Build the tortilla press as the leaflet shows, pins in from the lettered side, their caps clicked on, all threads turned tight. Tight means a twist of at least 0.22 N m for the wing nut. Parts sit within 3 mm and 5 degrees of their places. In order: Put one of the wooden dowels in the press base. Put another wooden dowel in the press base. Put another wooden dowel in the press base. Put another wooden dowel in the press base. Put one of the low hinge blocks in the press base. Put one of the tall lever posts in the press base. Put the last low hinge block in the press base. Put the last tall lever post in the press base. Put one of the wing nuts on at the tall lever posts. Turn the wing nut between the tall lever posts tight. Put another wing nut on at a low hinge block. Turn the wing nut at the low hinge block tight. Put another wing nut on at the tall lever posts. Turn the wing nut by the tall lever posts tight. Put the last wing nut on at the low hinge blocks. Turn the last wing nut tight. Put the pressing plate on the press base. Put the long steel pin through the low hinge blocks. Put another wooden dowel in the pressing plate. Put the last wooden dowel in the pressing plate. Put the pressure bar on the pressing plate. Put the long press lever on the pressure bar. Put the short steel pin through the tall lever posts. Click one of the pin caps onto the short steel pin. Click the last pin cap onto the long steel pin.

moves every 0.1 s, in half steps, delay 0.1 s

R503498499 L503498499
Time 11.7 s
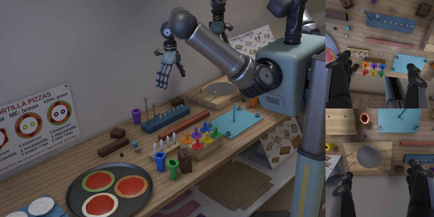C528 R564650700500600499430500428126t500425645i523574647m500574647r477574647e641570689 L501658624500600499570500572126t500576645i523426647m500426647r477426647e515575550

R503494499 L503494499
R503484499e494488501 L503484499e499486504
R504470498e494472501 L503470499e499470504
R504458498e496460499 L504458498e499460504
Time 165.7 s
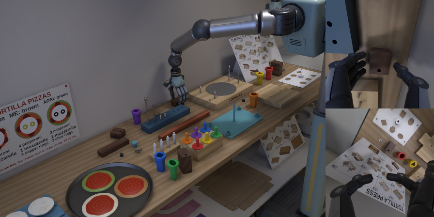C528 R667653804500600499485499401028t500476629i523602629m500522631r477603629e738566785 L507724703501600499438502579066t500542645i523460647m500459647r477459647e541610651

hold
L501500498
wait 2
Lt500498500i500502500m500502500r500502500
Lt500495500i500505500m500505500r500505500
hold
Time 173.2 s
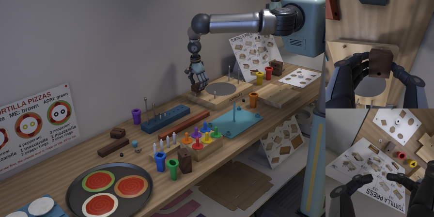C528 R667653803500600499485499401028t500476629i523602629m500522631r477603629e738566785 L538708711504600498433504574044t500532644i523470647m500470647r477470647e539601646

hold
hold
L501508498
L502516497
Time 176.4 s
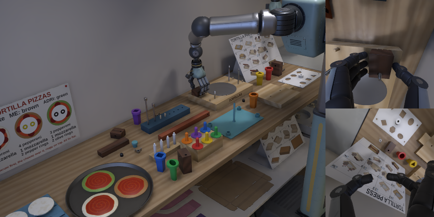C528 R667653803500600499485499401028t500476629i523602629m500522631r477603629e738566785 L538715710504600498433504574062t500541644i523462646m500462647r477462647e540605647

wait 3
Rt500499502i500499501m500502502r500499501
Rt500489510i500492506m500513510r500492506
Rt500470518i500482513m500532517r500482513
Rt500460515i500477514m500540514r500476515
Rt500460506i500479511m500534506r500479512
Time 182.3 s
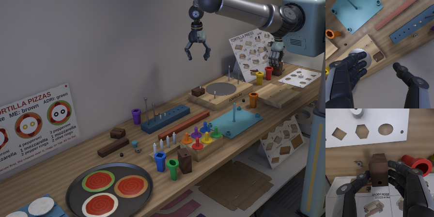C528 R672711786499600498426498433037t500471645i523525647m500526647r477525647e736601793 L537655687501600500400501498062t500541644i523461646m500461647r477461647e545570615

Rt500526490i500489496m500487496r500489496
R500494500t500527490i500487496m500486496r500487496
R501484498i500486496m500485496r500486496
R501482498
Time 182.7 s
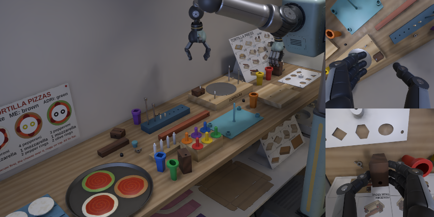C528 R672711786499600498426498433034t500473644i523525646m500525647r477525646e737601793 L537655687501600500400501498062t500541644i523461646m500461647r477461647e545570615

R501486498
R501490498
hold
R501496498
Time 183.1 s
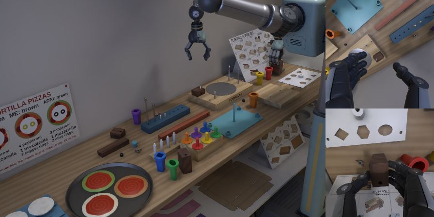C528 R672708786499600498426498433034t500473644i523525646m500525647r477525646e737600793 L537655687501600500400501498062t500541644i523461646m500461647r477461647e545570615

hold
hold
R501468498500496500500
R498438496500490500500
R482416490500472500500
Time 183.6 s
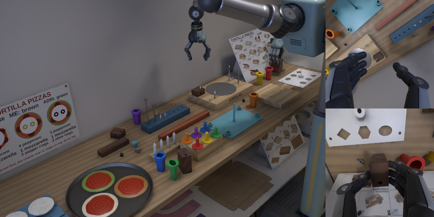C528 R672702786499600498429498430034t500473644i523525646m500525647r477525646e739598792 L537655687501600500400501498062t500541644i523461646m500461647r477461647e545570615

R464410483500456500500
R440418474500448500500e438450509
R421434466500448500500e410438509
R411446464501448498500e395438506
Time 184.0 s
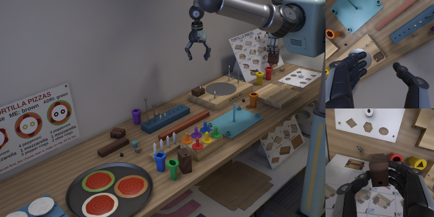C528 R657684780499600498463498407034t500473644i523525646m500525647r477525646e728587793 L537655687501600500400501498062t500541644i523461646m500461647r477461647e546570615

R408454462501448498500e393450500
R409460460500448500500e398462494
R407462459500448500500e395468487
R407466459500448500500e397472481
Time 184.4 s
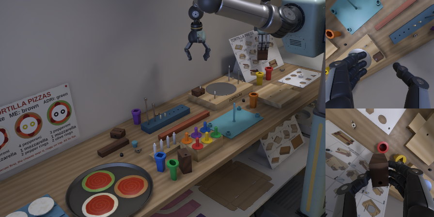C528 R639676772501600498497498400034t500473644i523525646m500525647r477525646e705578792 L537655687501600500400501498062t500541644i523461646m500461647r477461647e545570615

R407468459499448502500e401474474
R406470461499448502500
R403470458500448500500
R404472459500448500500
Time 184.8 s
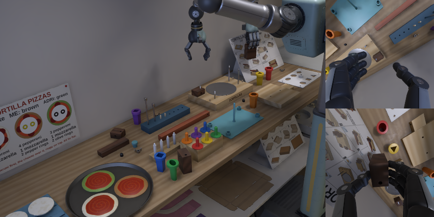C528 R615670762502600498540498409034t500473644i523525646m500525647r477525646e684572785 L536655687501600500400501498062t500541644i523461646m500461647r477461647e546570615

R404474459502450501500
R409480460502456501500
R416486463499466502500e418492442
R440500474499480502500
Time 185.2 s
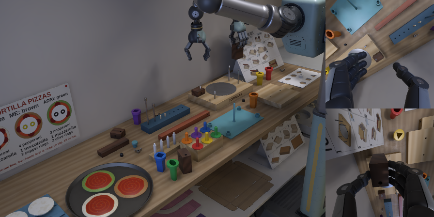C528 R597666755502600498564498423034t500473644i523525646m500525647r477525646e665569774 L536655687501600500400501498062t500541644i523461646m500461647r477461647e546570615

R468512486
R491514496
R502508501
hold
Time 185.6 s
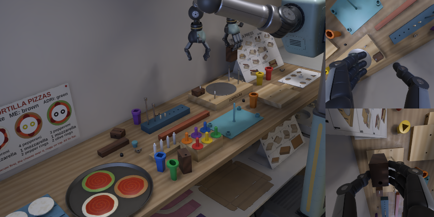C528 R592669753501600498567498426034t500473644i523525646m500525647r477525646e660571771 L536655687501600500400501498062t500541644i523461646m500461647r477461647e546570615

R504500501
hold
hold
hold
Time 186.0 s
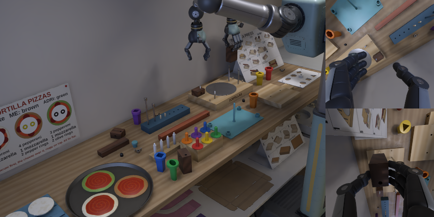C528 R592669753501600499567498425034t500473644i523525646m500525647r477525646e660571771 L536655687501600500400501498062t500541644i523461646m500461647r477461647e546570615

hold
hold
hold
R506496499
R507496500
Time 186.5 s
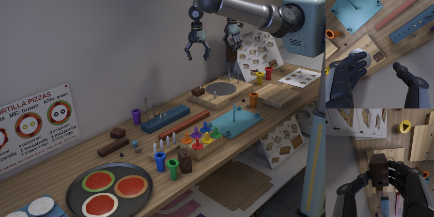C528 R592669753501600499567498425034t500473644i523525646m500525647r477525646e660571771 L536655687501600500400501498062t500541644i523461646m500461647r477461647e546570615

hold
R504498501
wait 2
R504504498
R502512497
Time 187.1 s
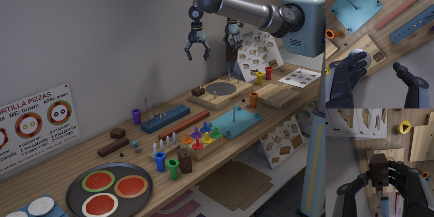C528 R593669753501600499567498425034t500473644i523525646m500525647r477525646e661571771 L536655687501600500400501498062t500541644i523461646m500461647r477461647e546570615

R501514496
R501514496498500499500
R502510497
R501506498
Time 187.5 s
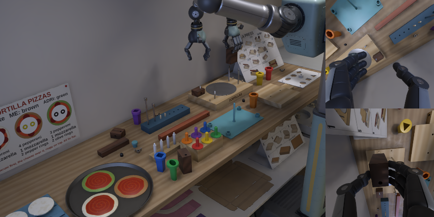C528 R592673752502600498567497425034t500473644i523525646m500525647r477525646e659574771 L536655687501600500400501498062t500541644i523461646m500461647r477461647e546570615

R503502499
hold
hold
hold
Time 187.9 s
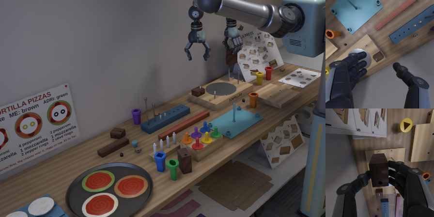C528 R592674752502600498567497425034t500473644i523525646m500525647r477525646e659574771 L536655687501600500400501498062t500541644i523461646m500461647r477461647e546570615

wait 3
R501498498499500502500
R499500497
R501502496
R502502497
hold
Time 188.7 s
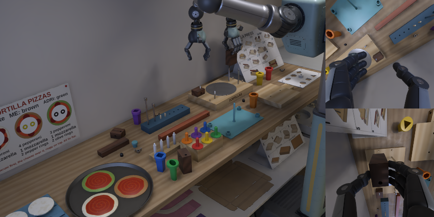C528 R592674752501600497567497425034t500473644i523525646m500525647r477525646e659575771 L536655687501600500400501498062t500541644i523461646m500461647r477461647e546570615

R503500499
R503502499
R503504499
R503504499
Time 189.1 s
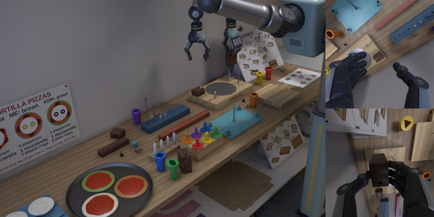C528 R591675752501600497567497425034t500473644i523525646m500525647r477525646e658575771 L536655687501600500400501498062t500541644i523461646m500461647r477461647e546570615

R506504499
hold
hold
hold
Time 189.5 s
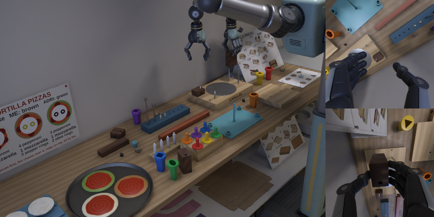C528 R592676752501600497567497425034t500473644i523525646m500525647r477525646e658576771 L536655687501600500400501498062t500541644i523461646m500461647r477461647e546570615

R502502504496500502500
R503508507494500501500
R504512508494500501500
R504510505
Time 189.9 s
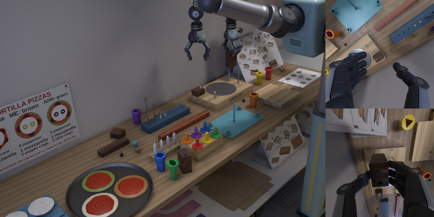C528 R591678753501600494567495426034t500473644i523525646m500525647r477525646e659577773 L536655687501600500400501498062t500541644i523461646m500461647r477461647e546570615

R503508502497500501500
R503508499
R502506497502500501500
R502502494504500501500
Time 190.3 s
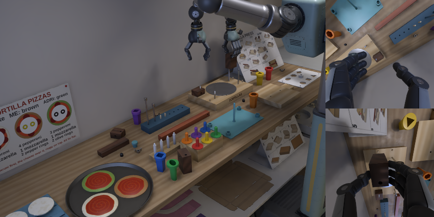C528 R591680753501600493567495426034t500473644i523525646m500525647r477525646e659579773 L536655687501600500400501498062t500541644i523461646m500461647r477461647e546570615

R502500494507500500500
R503500495507500500500
hold
R504498498
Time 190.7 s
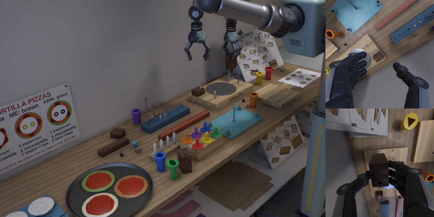C528 R591681752501600497567497425034t500473644i523525646m500525647r477525646e658578772 L536655687501600500400501498062t500541644i523461646m500461647r477461647e546570615

hold
hold
R503518499
R503538499
R503548499
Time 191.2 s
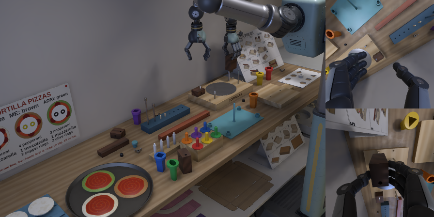C528 R591685752501600497567497426034t500473644i523525646m500525647r477525646e657581772 L537655687501600500400501498062t500541644i523461646m500461647r477461647e546570615

R503546499
R503546499
R503544499
R503532499
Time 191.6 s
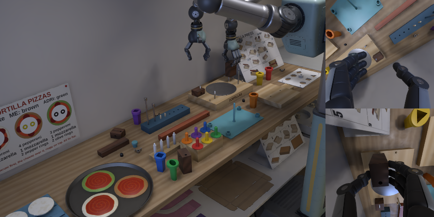C528 R591695752501600497567497425034t500473644i523525646m500525647r477525646e655588772 L536655687501600500400501498062t500541644i523461646m500461647r477461647e546570615

R501518498e492510494
R504512498t500524491m500484495r500485496e491502492
R503508499e495508497
R503504499e495508497
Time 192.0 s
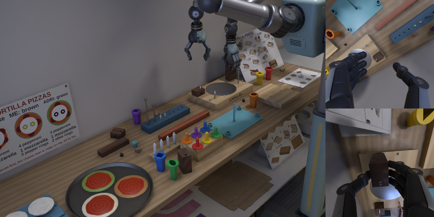C528 R591699752501600497567497426034t500473644i523525646m500525647r477525646e654590771 L537655687501600500400501498062t500541644i523461646m500461647r477461647e546570615

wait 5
R501496498
hold
hold
R501500498
R501504498
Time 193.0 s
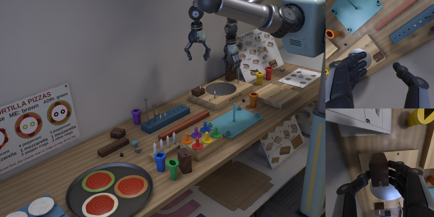C528 R591699752501600497567497425034t500473644i523525646m500525647r477525646e654590771 L537655687501600500400501498062t500541644i523461646m500461647r477461647e546570615

R501508498
R501508498
R501504498
hold
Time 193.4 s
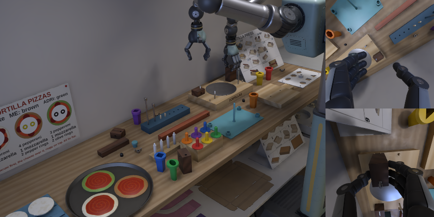C528 R591701752501600497567497425034t500473644i523525646m500525646r477525646e653591771 L537655687501600500400501498062t500541644i523461646m500461647r477461647e546570615

hold
R501500498t500513497i500493498m500492498r500492498
Rt500501500i500499500m500499500r500500501
Rt500499500i500501500m500501500r500501500
hold
Rt500500499i500501500m500501500r500501500
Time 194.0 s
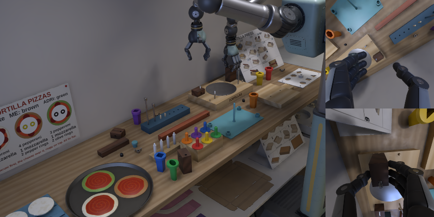C528 R591701751501600497567497425038t500471645i523527646m500527647r477527647e653591771 L537655687501600500400501498062t500541644i523461646m500461647r477461647e546570615

Rt500499500i500501500r500501500
Rt500495500i500505500m500505500r500505500
Rt500492500i500507500m500508500r500507500
Rt500494500m500507500
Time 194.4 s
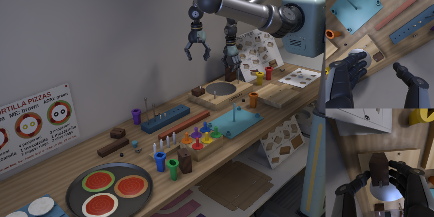C528 R591701751501600497567497426045t500468645i523531647m500531647r477531647e653591771 L536655687501600500400501498062t500541644i523461646m500461647r477461647e546570615

Ri500503500m500503500
hold
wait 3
R503472499
R503442499
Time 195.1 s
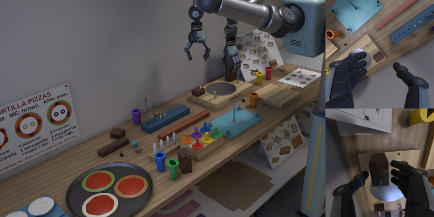C528 R591699751501600497567497425052t500464644i523534646m500534647r477534647e654590771 L536655687501600500400501498062t500541644i523461646m500461647r477461647e546570615

R504418498
R506406499
R504412498
R503432499
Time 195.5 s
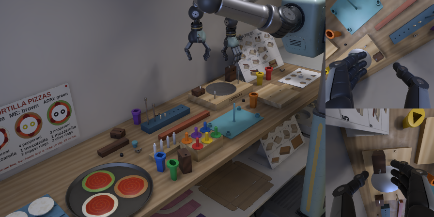C528 R591681751500600497567498426052t500464644i523534646m500534647r477534647e657579772 L537655687501600500400501498062t500541644i523461646m500461647r477461647e546570615

R503462499
hold
hold
hold
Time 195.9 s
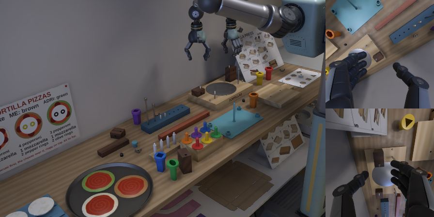C528 R591676751501600497567497426052t500464644i523534646m500534647r477534647e658576771 L536655687501600500400501498062t500541644i523461646m500461647r477461647e546570615

hold
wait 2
R504500501
hold
hold
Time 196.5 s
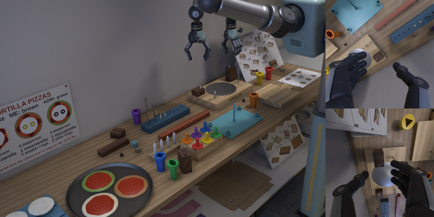C528 R591676751501600497567497426052t500464644i523534646m500534647r477534647e658576771 L536655687501600500400501498062t500541644i523461646m500461647r477461647e546570615

hold
B500501500
B500503500
B500507500
B499512500
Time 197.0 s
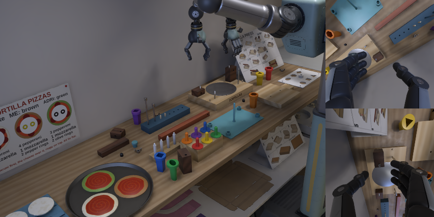C528 R590676751501600497567497426052t500464644i523534646m500534647r477534647e657576770 L536655686501600500400501498062t500541644i523461646m500461647r477461647e545570614

B499516500
B499520500
B499523500
B499527500
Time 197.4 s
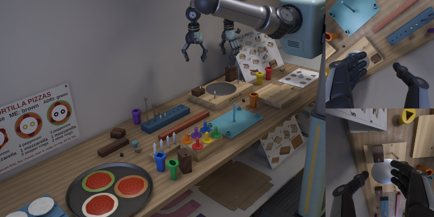C528 R585676746501600497567497426052t500464644i523534646m500534647r477534647e651576765 L531655681501600500400501498062t500541644i523461646m500461647r477461647e539570608

B499530500
B499534500
B499537500
R502498497 B498540500
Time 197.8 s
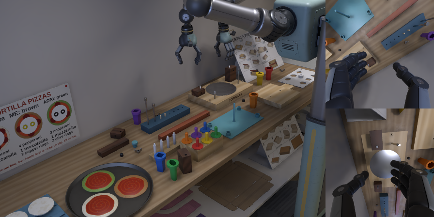C528 R575676736501600497567497426052t500464644i523534646m500534647r477534647e641576755 L521655672501600500400501498062t500541644i523461646m500461647r477461647e528570599

B498544500
B498547500
B498550500
B498552500
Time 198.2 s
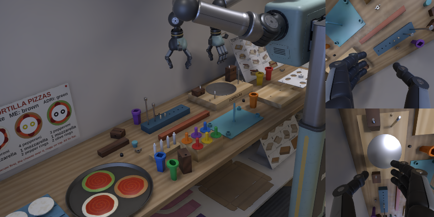C528 R561676723501600497567497426052t500464644i523534646m500534647r477534647e626576741 L507655658501600500400501498062t500541644i523461646m500461647r477461647e514570584

B498554500
B498557500
B498558500
B498560500
